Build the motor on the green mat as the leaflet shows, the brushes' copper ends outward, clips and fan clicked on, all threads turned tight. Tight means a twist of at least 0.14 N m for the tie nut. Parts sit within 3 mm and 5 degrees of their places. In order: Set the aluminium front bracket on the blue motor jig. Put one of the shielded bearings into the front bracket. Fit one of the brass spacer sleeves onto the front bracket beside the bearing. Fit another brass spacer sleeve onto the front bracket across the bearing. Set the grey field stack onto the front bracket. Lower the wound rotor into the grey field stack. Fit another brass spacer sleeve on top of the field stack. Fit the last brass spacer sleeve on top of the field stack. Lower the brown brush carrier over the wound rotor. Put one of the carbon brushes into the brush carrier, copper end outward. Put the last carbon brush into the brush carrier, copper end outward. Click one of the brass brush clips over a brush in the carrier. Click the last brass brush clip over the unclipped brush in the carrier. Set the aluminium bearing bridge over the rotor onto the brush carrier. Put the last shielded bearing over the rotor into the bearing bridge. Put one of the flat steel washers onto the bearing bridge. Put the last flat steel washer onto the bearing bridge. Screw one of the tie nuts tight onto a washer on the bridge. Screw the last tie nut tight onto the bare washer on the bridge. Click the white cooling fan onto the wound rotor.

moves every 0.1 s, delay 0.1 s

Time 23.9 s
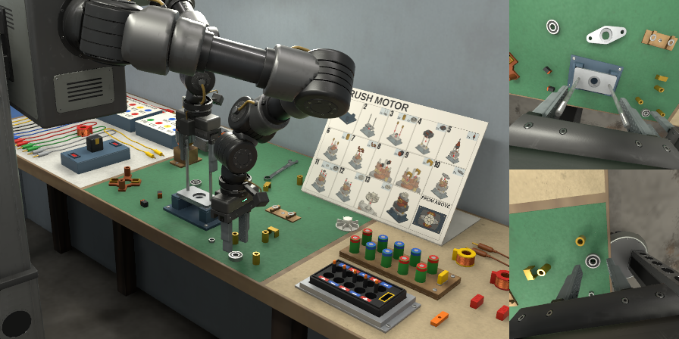C523 R490688586500600500440500420045e530585552 L467663642500600500572500430091e447565691

hold
hold
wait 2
R500506502
R500513503
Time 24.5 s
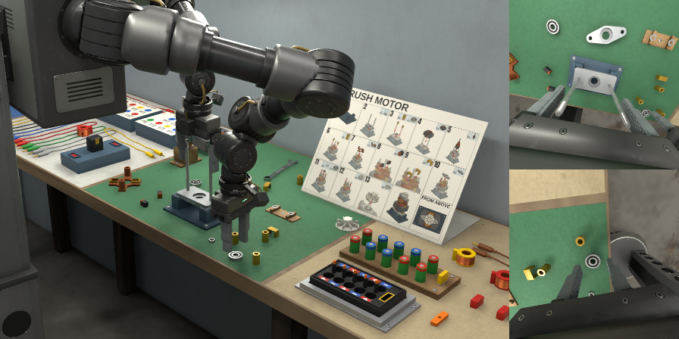C523 R490688586500600500440500420045e530585552 L467663642500600500572500430101e447565691

R500517502
R501516501
R500510500 L500499500
R500504500
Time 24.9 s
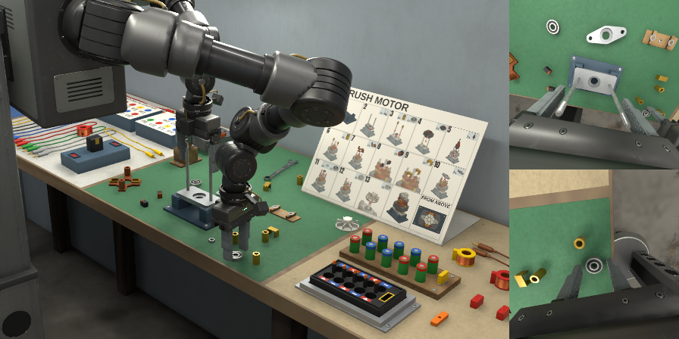C523 R491694587500600499440500420045e529590552 L467663642500600500572500430101e447565691

hold
R500500500500500500483
hold
hold
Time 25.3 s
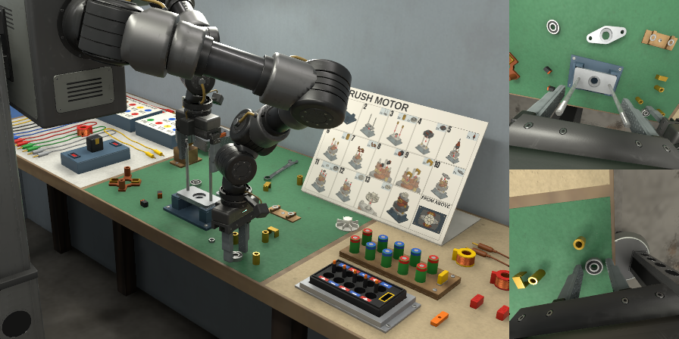C523 R490694587500600500440500420035e529590552 L467663642500600500572500430101e447565691

hold
hold
R499500500500500500496
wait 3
R500496500 L500496500
R500490501 L500491500
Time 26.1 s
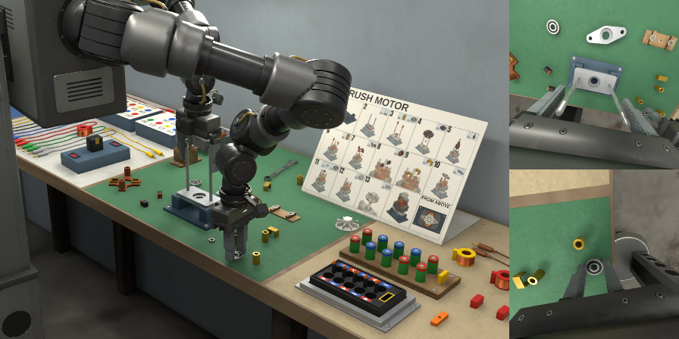C523 R490694587500600500440500420031e529590552 L467663642500600500572500430101e447565691

R499478502 L500479500
R498467504500499500500 L500468501
R496456509500498500500e507467517 L500458504
R494450514500496500500 L499455508500500500503
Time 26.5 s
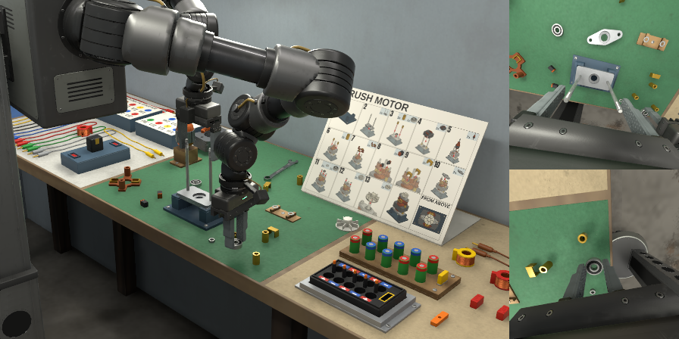C523 R490685588500600500440500420031e530585553 L467654642500600500572500430101e447560692

R491449522499494500500 L500460517500501500500e489458513
R488453528499492500500 L500471526e486461516
R485457535499490500500 L501484538500502500500
R483460539500489500500 L501495547500502500500
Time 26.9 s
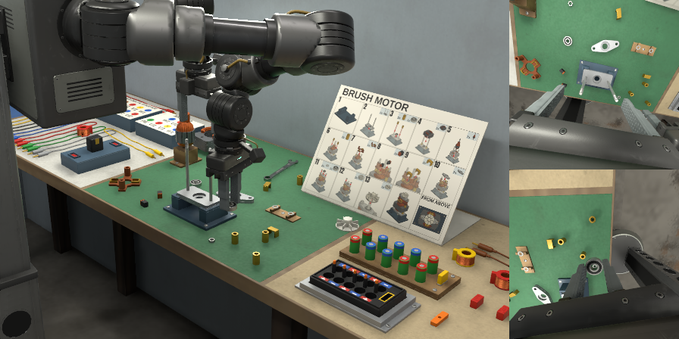C523 R487668595500600500446500416031e532570566 L467640647500600500571500430104e443545697

R482463543500489500500 L501502554500503500500
R481465545500488500500 L501505557
R480466546500487500500 L502506558500502500500
R479466547500487500500e477465543 L502506558500503500500
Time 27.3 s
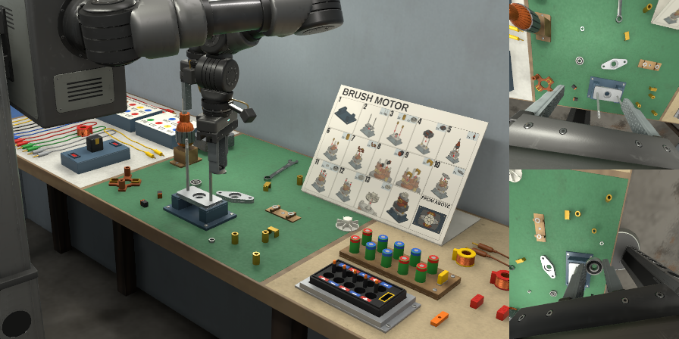C523 R479651614501600500462500408031e527557585 L468640670500600500569500427104e434543710

R479472547500487500500 L501506558500503500500
R480481546500487500500 L501506558500503500500
R482498542500489500500 L502506558500502500500
R486514536500491500500 L503506558501503500500
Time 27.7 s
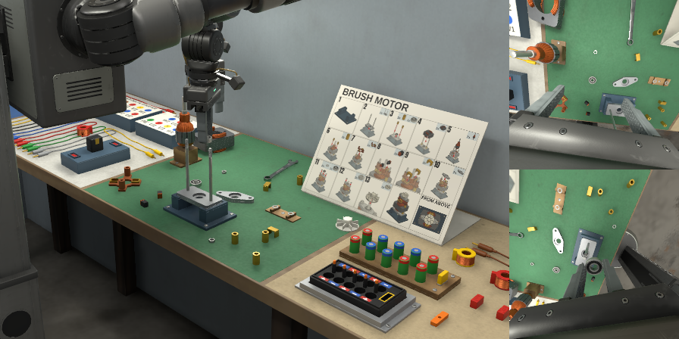C523 R471641632501600499479500402031e518546601 L469642693500600499566500424104e424545722

R490531526501493500500 L502507559
R494540516501495500500 L502508558501503500500
R497544506e496535510 L502510557500503500500
R499543501e497533507 L503511556
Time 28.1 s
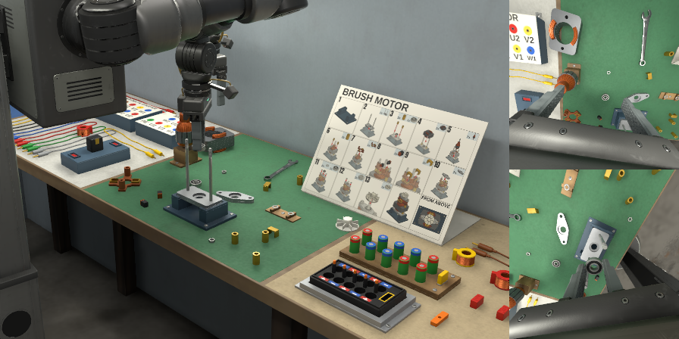C523 R467651641501600499487500401031e512555611 L469645714500600500563500423104e417547729

R500543499 L502515557500502499500
R500542499 L502520555501503499500
R500539499 L502529551e503531502
R500533500 L502537544501502500500e509540497
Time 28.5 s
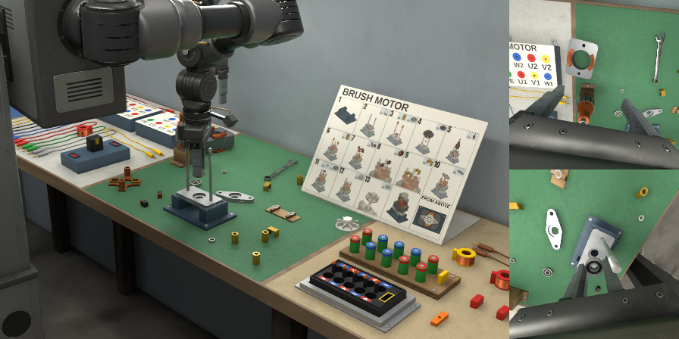C523 R467670642501600500488500401031e510568613 L470652739500600500560500420104e415552731

R500524500 L501545534500501500500e511548493
R501515500 L501546524e512547488
R500507499 L501542513
L500533506501501500500
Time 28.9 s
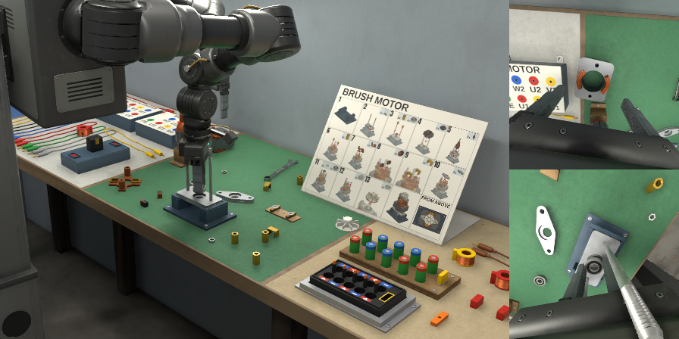C523 R467679642501600500488500401031e509577613 L470669752500600499559499419104e419569728

L501522501
L501512500
R500499500 L501505499
hold
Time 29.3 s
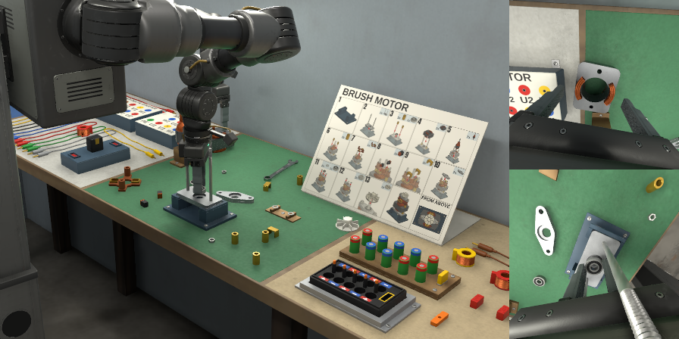C523 R467679641501600500488500401031e509577613 L471677753500600500558500418104e423578724

hold
hold
hold
R500501500
R500502500
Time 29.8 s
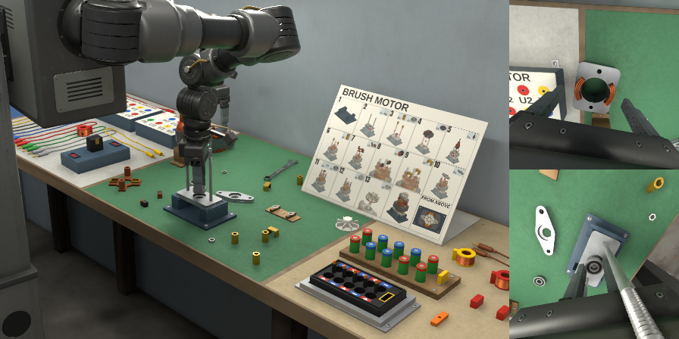C523 R467679642501600500488500401031e509577613 L470677753500600500558500419104e422579724

R499503499
R499504499
R500505499
R500505500
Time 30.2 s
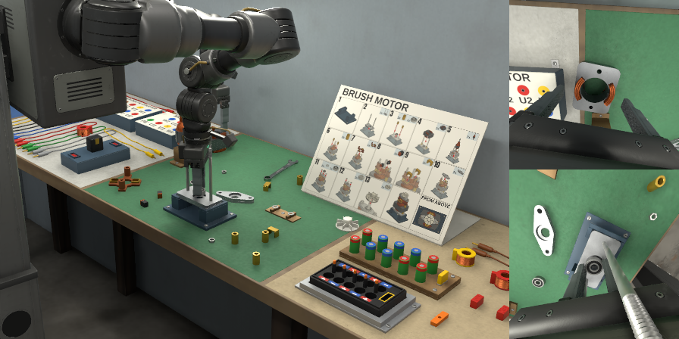C523 R467681641501600500488500401031e509578613 L471677753500600500558500419104e423579724

R500505500
R500505500
R500504500
R500503500
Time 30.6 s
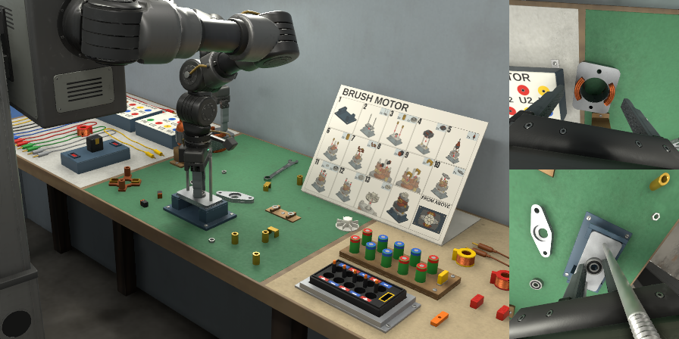C523 R467683641501600500488500401031e509580613 L471677753500600500558500419104e423579724

hold
hold
hold
R500500500500500500510
hold
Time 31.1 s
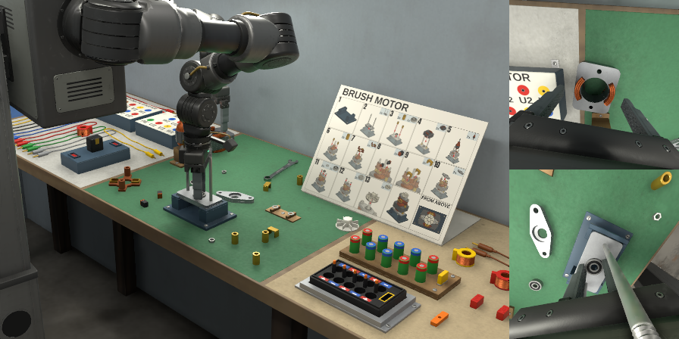C523 R467683641501600500488500401031e509581613 L471677753500600500558500419104e423579724

hold
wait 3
R500496500
R500490500
R500479500
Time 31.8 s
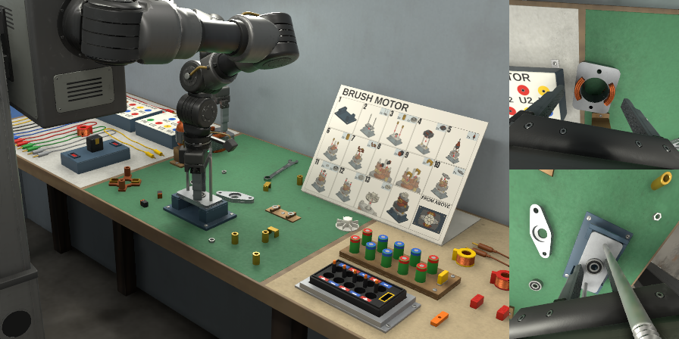C523 R467683641501600500488500401041e509580613 L471677753500600500558500419104e423579724

R500468500
R500456500e505462501
R500449499
R500443500
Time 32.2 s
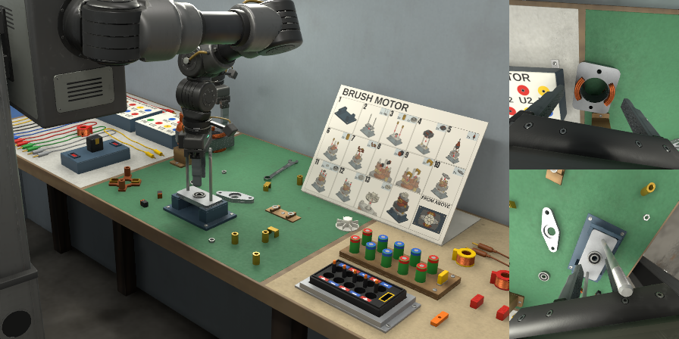C523 R467674642501600500488500401041e510571613 L471677753500600500558500419104e423579724

R500443500500499500489
R505449499499497499500
R512457498499495498500
R523472498499490497500
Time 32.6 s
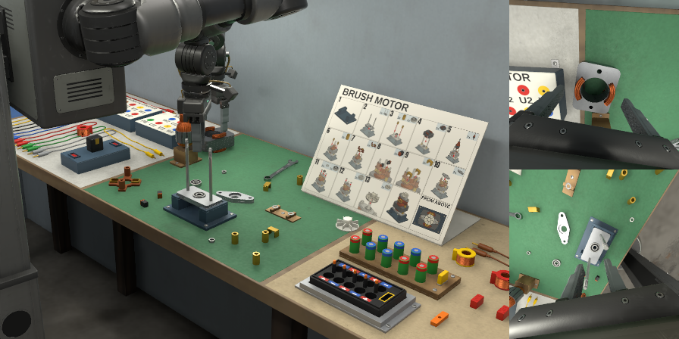C523 R467652642501600501489501401036e512553611 L470677753500600500558500419104e422579724

R533488497500485495500
R543505495500480494500e512495482
R550514493501476492500e515503479
R553520490502472491500e518508474 L500500500
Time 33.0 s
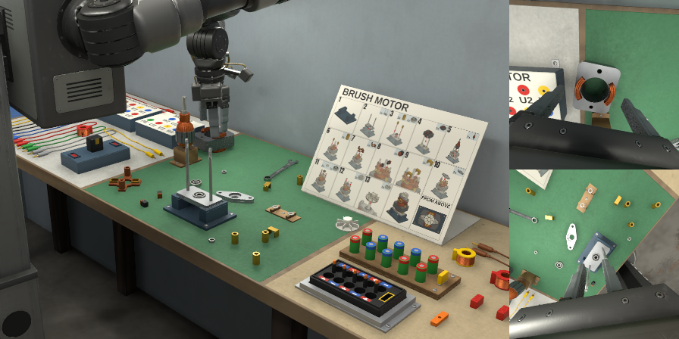C523 R480643640508600501508500400030e515546605 L470677753500600500558500419104e422579724

R551523485503470490500
R545524478505468490500
R536523470506468490500
R526523462507467491500
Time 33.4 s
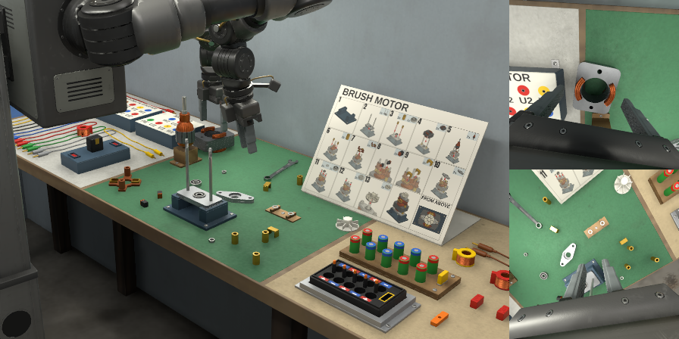C523 R499652635518598510546500411030e523551593 L470678753500600500558500419104e422579724

R517525458507468492500
R508530457508470494500
R502535458508473495500
R499541464507478496500e496555410
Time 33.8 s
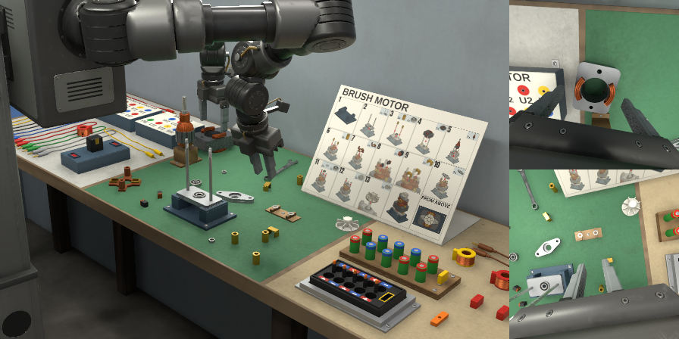C523 R507660622521594525576501435030e532563565 L471677753500600500558500419104e422579724

R499543472505483496500e489551426
R500539481503488498500
R500531490502493499500
R499520498502497500500
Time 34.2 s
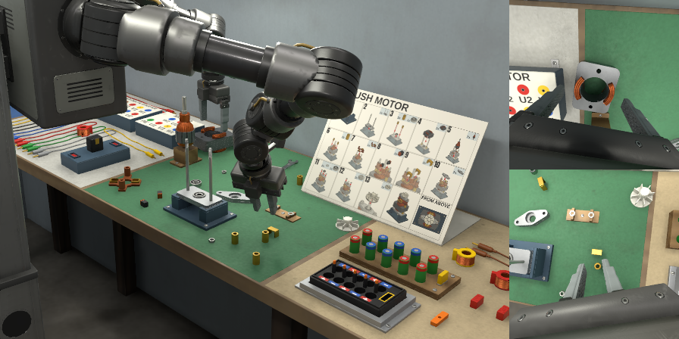C523 R507678607517591538592500460030e530582536 L471677752500600500558500419104e422579724

R499512500
R500505501
hold
hold
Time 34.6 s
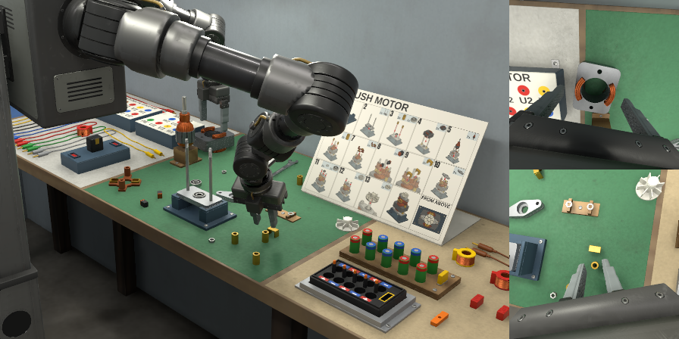C523 R507684606516590540593500462030e528587532 L470677753500600500558500419104e422579724

hold
hold
hold
R500504502
R500509503
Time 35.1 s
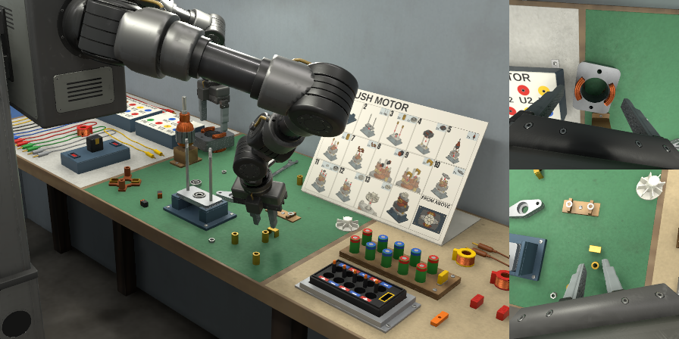C523 R507684607516590540593501462030e528587532 L470677753500600500558500419104e422579724

R500516503
R500519502
R500519501
R500514500
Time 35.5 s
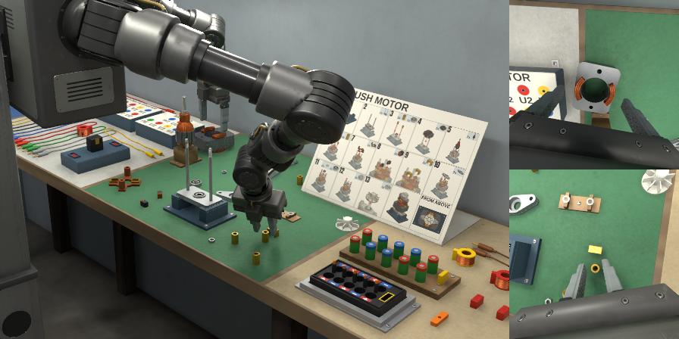C523 R507690608515590540593501462030e527590534 L470677753500600500558500419104e422579724

R500508499
hold
hold
R500499500500500499483
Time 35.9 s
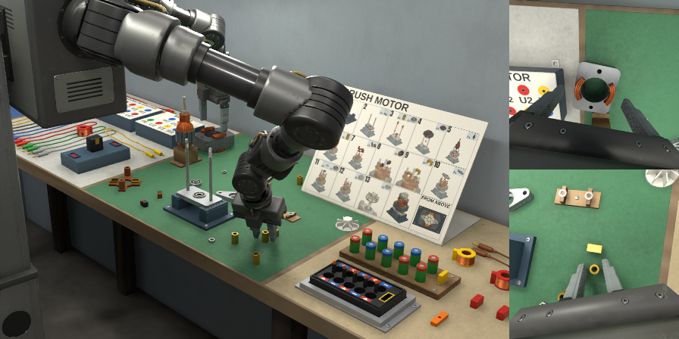C523 R507694608515590540593501462030e526593534 L470677753500600500558500419104e422579724

hold
R500500500500500500500
hold
R500500500500500500496
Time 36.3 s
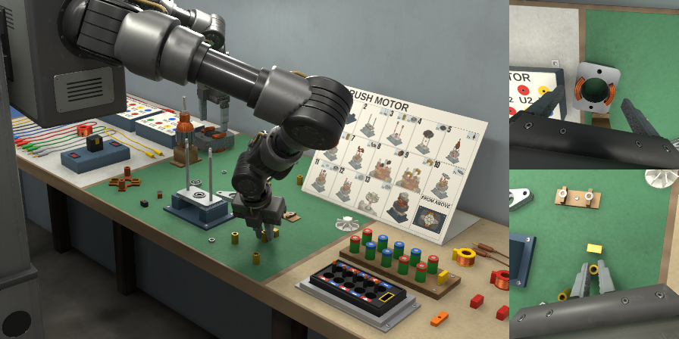C523 R507693608516590540593500462015e526593534 L470677753500600500558500419104e422579724

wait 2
R500496500
R500491500
R499480501500499500500
R497469502500498500500
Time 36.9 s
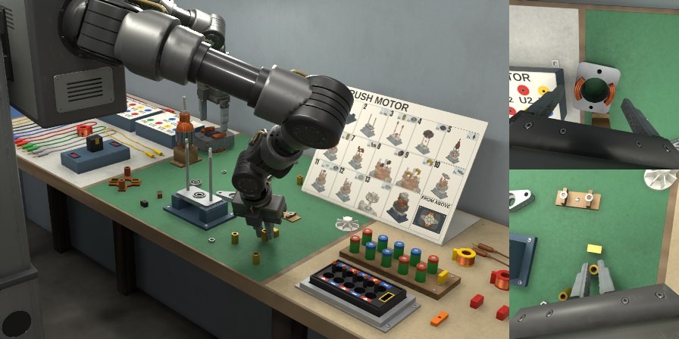C523 R507692608516590540593500462015e527592534 L470677753500600500558500419104e422579724

R495457505500495500500e509469503
R491451508500491500500
R486449512500486500500
R481450516499482500500
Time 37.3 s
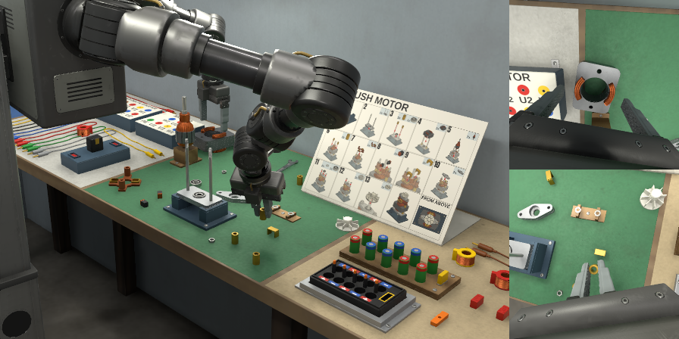C523 R505677609513590542595500469015e529582534 L470677753500600500558500419104e422579724

R476453520499478500500
R472456523500474500500
R468458525500470501500e505465530
R466461526500468501500
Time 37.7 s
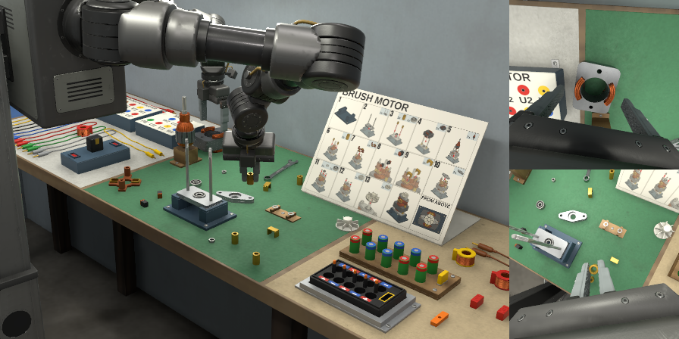C523 R497658617502590544600500497015e532569542 L470677753500600500558500419104e422579724

R465465527500467500500
R466472526500468500500
R471484523500472500500
R476495519500477501500
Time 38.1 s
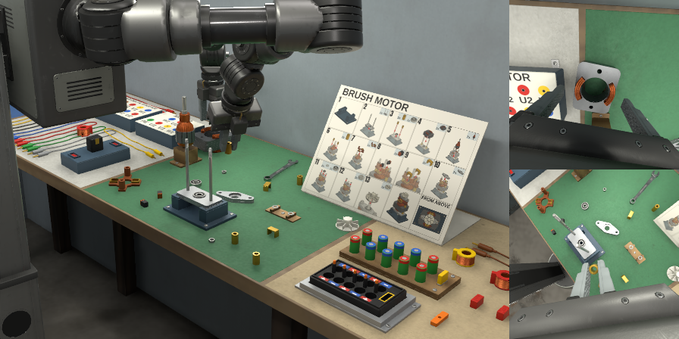C523 R485646625485590541594500534015e533558556 L470677753500600500558500419104e423579724

R483502513500484501500
R490505507500490501500
R495504502
hold
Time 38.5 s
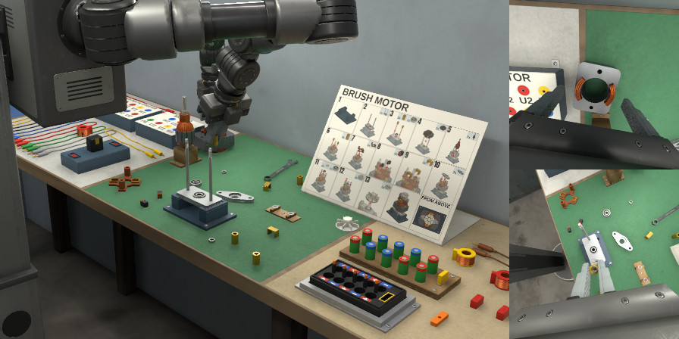C523 R476643632474590534580501560015e532557565 L470678753500600500558500419104e423579724

hold
hold
hold
R500500501
R499500501
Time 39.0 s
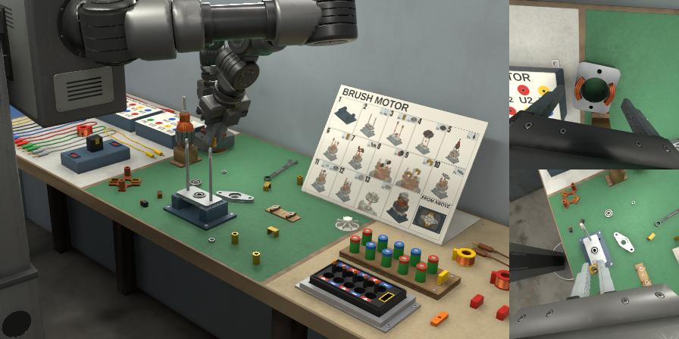C523 R476644633472590534579501561015e532558565 L470677753500600500558500419104e423579724

R498501502
R497501503
R497502505
R496502505
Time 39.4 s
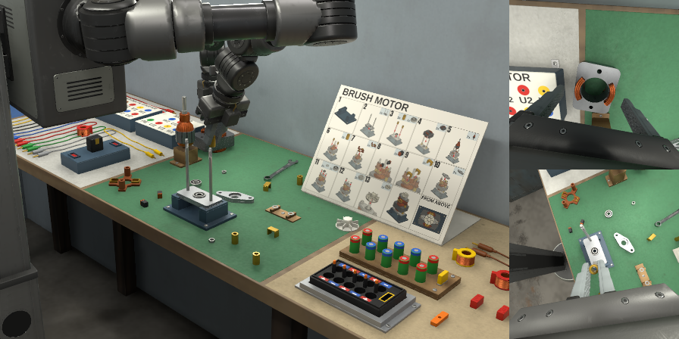C523 R475645633472590534579501561015e532558567 L470677753500600500558500419104e423579724

R497502504
R498503502
R499505501
R499506500
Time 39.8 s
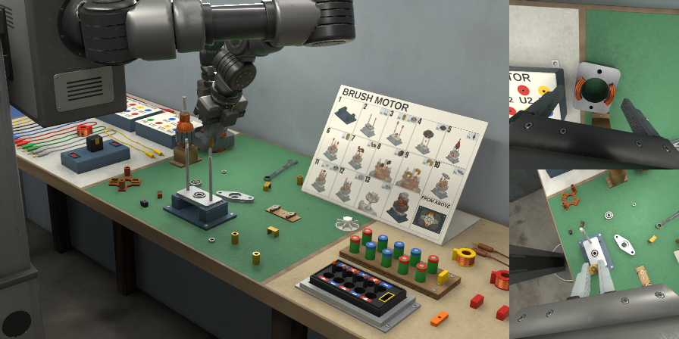C523 R474646635473590534579501561015e531559569 L470677753500600500558500419104e423579724

R500505499
R500504499e500501500
R500503500e500500502
Re500500503
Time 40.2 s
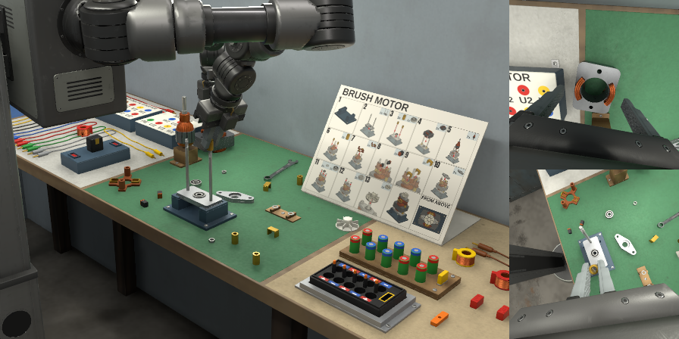C523 R474648635472590534579501561015e532561569 L470677753500600500558500419104e423579724

hold
hold
hold
R500506500
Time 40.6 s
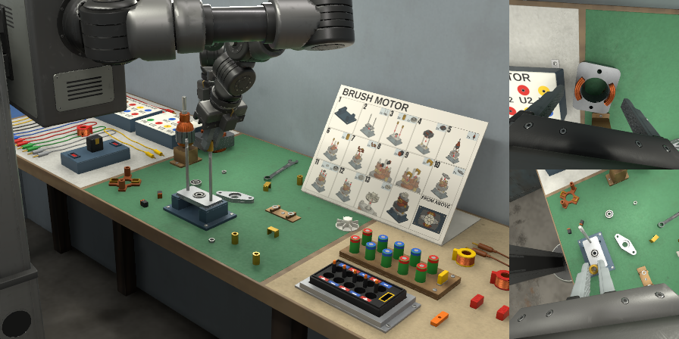C523 R474648635473590534579501561015e531561570 L470677753500600500558500419104e423579724

R500513500
R500524499
R500531499
R500535500
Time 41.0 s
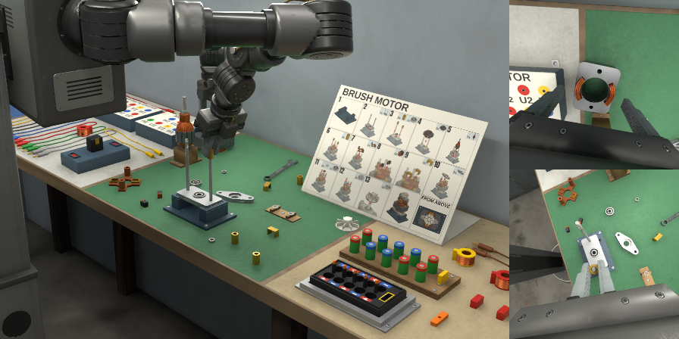C523 R474655635472590534579501561015e531565570 L470677753500600500558500419104e423579724

R500535500e497527502
R499536500e497527501
R500536500e496526501
R500534500
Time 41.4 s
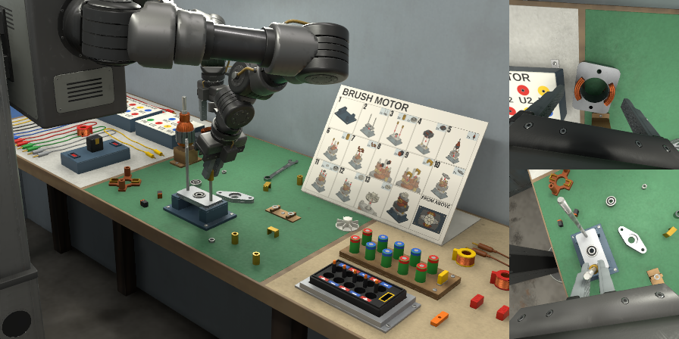C523 R474669635472590534579501561015e530576570 L471677753500600500558500419104e422579724

R500532500501500499500
R500524499
R500515499
R500506500500500500500
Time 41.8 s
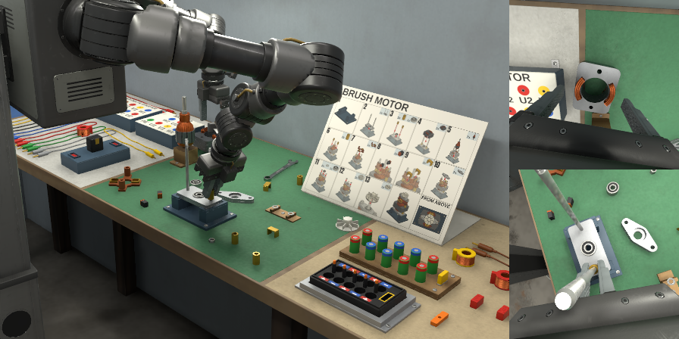C523 R474680635473590534579500561015e528586570 L471677753500600500558500419104e422579724

R500502500500500500510
hold
hold
hold
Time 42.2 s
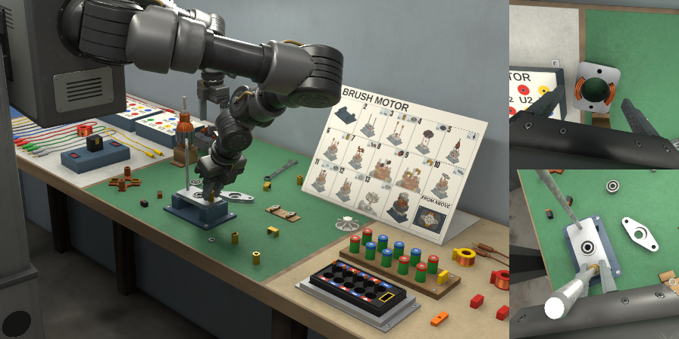C523 R474681635473590535579500561019e528587570 L470677753500600500558500419104e422579724

hold
hold
R499495500
R499489500
R500478500
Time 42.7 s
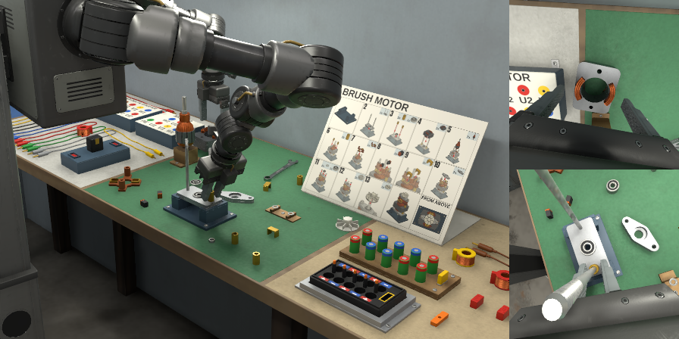C523 R474681635473590535579500561025e528587570 L470677753500600500558500419104e422579724

R501468500
R500456500
R500447500e506456502
R500443499
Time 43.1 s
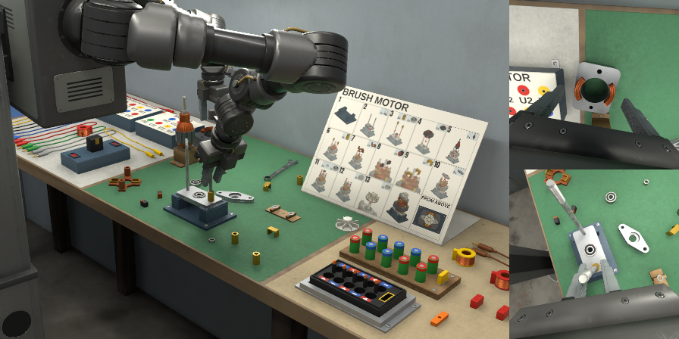C523 R474672635473590535579500561025e530579569 L471677753500600500558500419104e422579724

R501446497499501500505
R504459491499504500500
R508476483499508500500
R514496473500513500500
